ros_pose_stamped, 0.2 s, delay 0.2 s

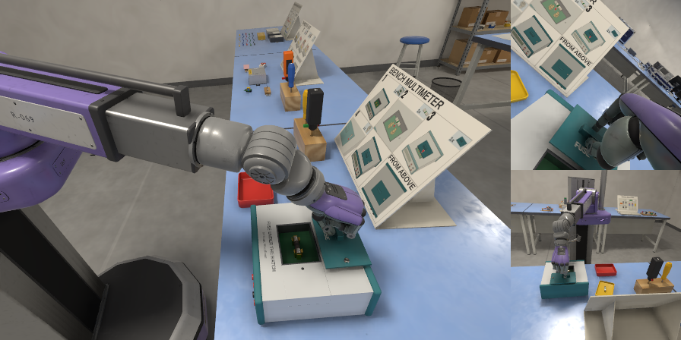R 679 -302 116, 5 -1 -100, 98 -18 5, 0, tips 15 39 121, 16 65 122, 7 32 71, -8 28 64, -17 31 57. Camera 485 -587 517, 13 78 -61, 97 -22 -7
pose: {position: {x: 0.6792, y: -0.3017, z: 0.1164}, orientation: {x: 0.769, y: 0.638, z: 0.014, w: 0.020}}
gripper: {position: 0.0000}
thumb: {thumb_x: 0.0154, thumb_y: 0.0392, thumb_z: 0.1209}
index: {index_x: 0.0156, index_y: 0.0650, index_z: 0.1221}
middle: {middle_x: 0.0071, middle_y: 0.0320, middle_z: 0.0706}
ring: {ring_x: -0.0081, ring_y: 0.0282, ring_z: 0.0644}
little: {little_x: -0.0173, little_y: 0.0310, little_z: 0.0567}

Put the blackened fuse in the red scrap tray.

pose: {position: {x: 0.6660, y: -0.2990, z: 0.1319}, orientation: {x: 0.770, y: 0.638, z: 0.004, w: 0.008}}
gripper: {position: 0.0126}
thumb: {thumb_x: 0.0153, thumb_y: 0.0249, thumb_z: 0.1218}
index: {index_x: 0.0156, index_y: 0.0743, index_z: 0.1232}
middle: {middle_x: 0.0061, middle_y: 0.0340, middle_z: 0.0807}
ring: {ring_x: -0.0079, ring_y: 0.0292, ring_z: 0.0695}
little: {little_x: -0.0173, little_y: 0.0310, little_z: 0.0649}
